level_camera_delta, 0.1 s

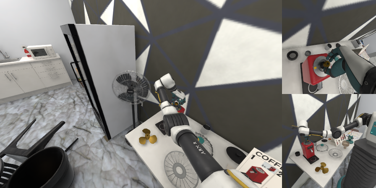R 282 475 570, 0 100 0, 98 1 -19, 29, tips 16 25 125, 23 69 125, 6 68 125, -10 42 59, -21 40 53. Base. Camera 725, 0 57 82, 100 0 0

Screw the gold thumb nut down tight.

R500500501500498500501t499500500i500500500m500501500r500498505l500500503 B500500500
